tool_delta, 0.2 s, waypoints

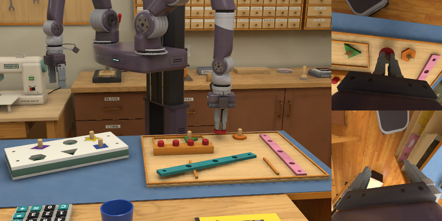R -460 334 1634, 0 100 0, 60 0 -80, 94. L 200 442 1368, 0 100 0, 100 0 3, 13. Base. Camera 501, 0 27 96, 100 0 0

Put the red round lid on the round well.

R500499500500500500500 L484487467500500501487 B500500500
